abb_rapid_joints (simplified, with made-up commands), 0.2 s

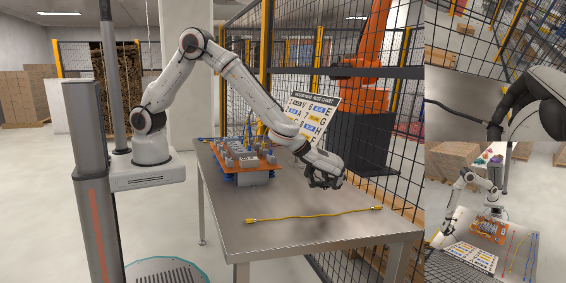R joints 42 34 103 -83 -20 93, 639 -380 941, 22 13 -97, 85 -52 12, 0, tips 25 51 155, 26 79 157, 9 62 97, -14 58 86, -30 57 78. Torso joints 588. Base. Camera -13 -1045 1368, 30 91 -28, 95 -32 -1
MoveAbsJ [42.1,34.2,103.3,-83.2,-20.4,93.3], v10, fine, tool0;
g_MoveTo 0.0;
Set_thumb [24.6,50.9,154.7];
Set_index [25.9,78.6,157.1];
Set_middle [9.2,62.2,96.9];
Set_ring [-13.8,58.3,86.4];
Set_little [-30.2,57.2,78.1];
Set_torso [587.9];
Set_base [0.0,0.0,0.0];

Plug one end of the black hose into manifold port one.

MoveAbsJ [44.3,29.9,110.4,-76.1,-19.0,85.8], v300, fine, tool0;
Set_thumb [25.6,63.9,148.8];
Set_index [27.9,66.6,150.1];
Set_middle [9.1,62.2,95.8];
Set_ring [-14.8,59.3,84.4];
Set_little [-29.5,57.2,78.2];
Set_base [-0.2,-0.1,0.0];
